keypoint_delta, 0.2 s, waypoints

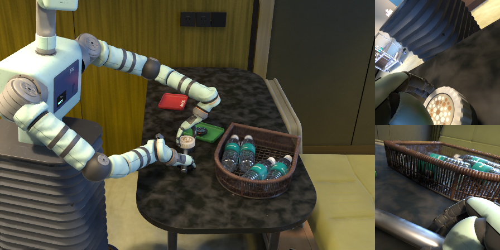R 17 1024 1550, 2 82 57, 100 0 -4, 19, tips 12 22 105, 19 54 105, 3 54 105. L 24 995 1701, 0 100 0, 82 0 57, 64, tips 13 -4 105, 18 -81 106, 3 -81 105. Base. Camera 1041, 1 48 88, 100 -3 0

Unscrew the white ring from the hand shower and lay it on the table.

R500500500515501500485501502t501522493i498484494m500495497 L499500501465500512536500487t501473497i499516501m500511500 B500500500
